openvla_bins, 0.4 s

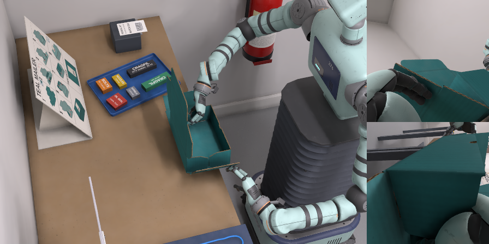R 17 -1 1941, -62 68 39, 23 63 -74, 0, tips 9 34 103, 18 45 105, 3 44 105. L 164 183 1728, -61 -22 76, 29 83 48, 61, tips 12 -2 104, 17 -75 105, 3 -77 105. Base. Camera 2307, 2 -64 -77

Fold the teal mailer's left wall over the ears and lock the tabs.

128 128 128 128 128 128 0 128 128 128 128 128 128 128 128 128 106 86 143 122 160 159 196 128 128 128 129 127 128 128 128 128 128 128 128
